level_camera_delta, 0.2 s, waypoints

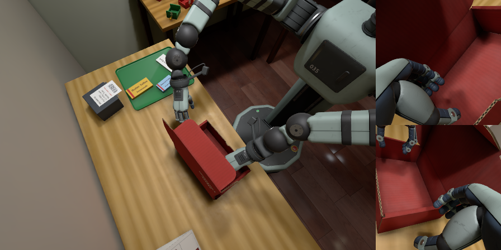R -8 631 313, 29 95 -9, -23 -2 -97, 49, tips 13 8 104, 18 71 105, 3 70 105, -10 71 102. L 125 664 144, -7 99 8, 88 2 47, 40, tips 13 -13 104, 17 -66 106, 3 -66 105, -10 -66 102. Base. Camera 759, -2 92 39, 100 3 0

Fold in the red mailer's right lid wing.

R483495510497515490501t500500500i500500499m500500500r500500500 L488525504490511494501t500500500i500499500m500500500r500500500 B500500500
